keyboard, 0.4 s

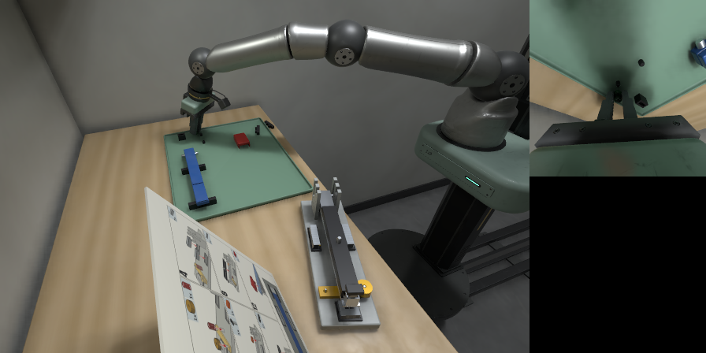R -233 445 815, -28 95 13, -41 0 -91, 15. Camera 469, -2 62 78, 100 2 0

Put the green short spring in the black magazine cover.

> d5 r18 s8 x3
